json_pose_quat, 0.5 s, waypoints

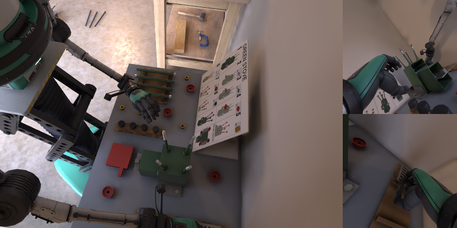R 574 -330 31, 11 0 -99, 99 0 11, 7, tips 18 32 107, 17 64 108, 6 44 67, -10 40 59, -19 34 62. L 372 15 127, 64 -65 -42, -29 30 -91, 60, tips 15 -9 124, 21 -85 125, 4 -85 125, -12 -85 122, -27 -87 110. Base. Camera 512 -371 883, -7 49 -87, 99 17 2
{"right": {"position": [0.574, -0.330, 0.031], "rotation": [0.036, 0.705, 0.707, 0.038], "gripper": 0.007, "thumb": [0.018, 0.032, 0.107], "index": [0.017, 0.064, 0.108], "middle": [0.006, 0.044, 0.067], "ring": [-0.010, 0.040, 0.059], "little": [-0.019, 0.034, 0.062]}, "left": {"position": [0.372, 0.015, 0.127], "rotation": [0.204, -0.318, 0.780, -0.498], "gripper": 0.060, "thumb": [0.015, -0.009, 0.124], "index": [0.021, -0.085, 0.125], "middle": [0.004, -0.085, 0.125], "ring": [-0.012, -0.085, 0.122], "little": [-0.027, -0.087, 0.110]}, "base": [0.000, 0.000, 0.000]}

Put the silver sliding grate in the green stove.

{"right": {"position": [0.468, -0.302, 0.078], "rotation": [0.046, 0.715, 0.697, 0.035], "gripper": 0.000, "thumb": [0.021, 0.055, 0.093], "index": [0.023, 0.042, 0.094], "little": [-0.017, 0.034, 0.063]}, "left": {"index": [0.021, -0.084, 0.125]}}
